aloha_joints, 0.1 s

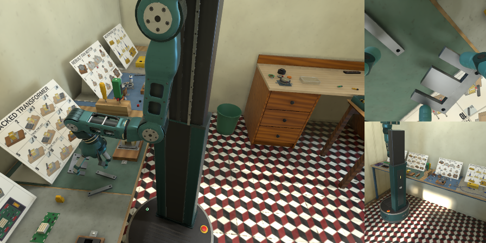R joints 78 0 96 -9 -113 -14, 134 -320 882, 9 -37 -92, 42 -83 37, 104, tips 0 -69 153, 49 28 153, -49 28 153. Torso joints 835. Base. Camera 578 211 1573, -76 -23 -61, -32 95 4
[1.359, -0.001, 1.679, -0.158, -1.965, -0.250, 0.71, 0.000, -0.069, 0.153, 0.049, 0.028, 0.153, -0.049, 0.028, 0.153, 0.835, 0.000, 0.000, 0.000]

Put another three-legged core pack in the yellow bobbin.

[1.418, -0.053, 1.755, 0.011, -1.960, 0.029, 0.61, 0.000, -0.069, 0.153, 0.032, 0.018, 0.151, -0.032, 0.018, 0.151, 0.835, 0.000, 0.000, 0.000]
